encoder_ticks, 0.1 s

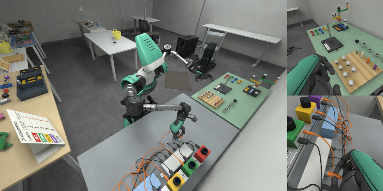R joints 126 44 -116 99 -96 99 -6, 555 -269 979, 44 6 -90, -42 -87 -26, 0, tips 18 35 106, 19 55 108, 6 45 62, -10 43 56, -22 42 51. L joints 60 117 -55 131 -121 54 -69, 440 470 991, 44 -20 -88, -42 -91 -1, 14, tips 17 -27 107, 17 -68 108, 6 -43 74, -10 -40 66, -21 -39 59. Torso joints 213. Base. Camera 597 -765 1748, -44 59 -68, 79 61 2
3484,2553,723,3171,961,3170,1978,0,18,35,106,19,55,108,6,45,62,-10,43,56,-22,42,51,2732,3375,1427,3535,673,2668,1265,14,17,-27,107,17,-68,108,6,-43,74,-10,-40,66,-21,-39,59,213,0,0,2048

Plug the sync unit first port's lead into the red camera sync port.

3451,2519,719,3084,918,3118,1891,0,19,45,101,20,46,102,6,45,62,-10,44,55,-22,42,50,2732,3376,1426,3535,673,2667,1265,13,17,-27,107,17,-68,108,6,-43,74,-10,-40,66,-21,-39,59,213,0,0,2048
